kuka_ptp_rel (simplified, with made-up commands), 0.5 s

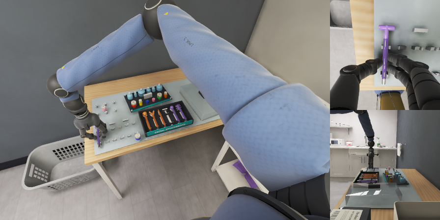R joints 97 3 -119 91 -65 6 -88, 715 120 36, 0 -6 -100, -6 -100 6, 9, tips 0 -16 177, 15 15 178, -15 15 178. Torso joints 698. Camera 132 -33 754, 63 -26 -73, -38 -93 0

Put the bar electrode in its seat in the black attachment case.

PTP_REL {A1 1.00, A2 0.52, A3 0.58, A4 0.95, A5 -0.57, A6 0.58, A7 0.28}
GRIP(0.0)
SET_thumb({thumb_x 0.0, thumb_y 3.2, thumb_z -1.5})
SET_index({index_x 0.0, index_y -1.8, index_z -0.8})
SET_middle({middle_x 0.0, middle_y -2.3, middle_z -1.8})
